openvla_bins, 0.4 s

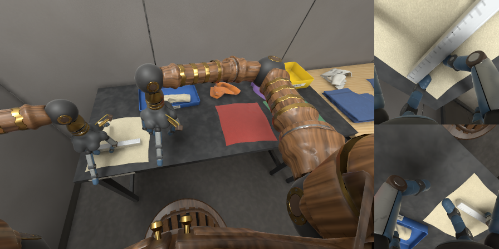R -107 36 638, 0 59 81, -100 3 -3, 40, tips 0 -30 179, 146 0 158, 0 29 179, -146 0 158. L -394 126 685, 0 59 81, 99 -13 10, 40, tips 0 30 179, 146 0 157, 0 -30 179, -146 0 157. Base. Head -10 54. Camera 653, 0 -58 -81

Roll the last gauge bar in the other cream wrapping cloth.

125 133 127 128 128 128 52 128 128 128 128 128 128 128 128 128 128 128 128 128 126 129 128 128 128 51 128 128 128 128 128 128 128 129 128 128 128 128 128 128 128 128 128
